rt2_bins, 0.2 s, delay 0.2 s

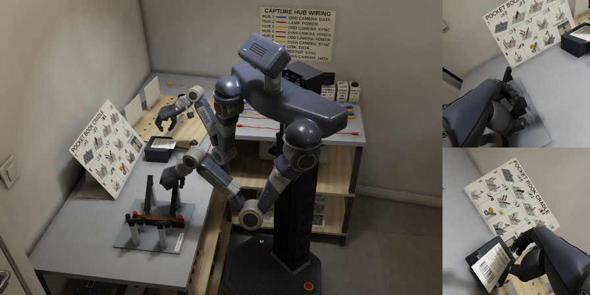R 240 -517 168, 10 -27 -96, 89 -40 21, 21, tips 15 28 125, 24 65 125, 6 65 125, -10 40 66, -22 39 60. L 392 -174 131, -15 -14 -98, -70 71 1, 32, tips 15 -23 125, 23 -70 126, 6 -70 125, -10 -40 62, -21 -40 55. Base. Camera 925 1011 1260, -44 -67 -60, -82 57 -5

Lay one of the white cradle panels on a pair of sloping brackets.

0 128 128 128 128 128 128 198 128 128 128 128 128 128 128 128 128 128 128 128 128 128 128 140 136 149 126 130 129 155 128 129 128 128 127 128 128 126 128 128 128 128 128 128 128 128 128 128
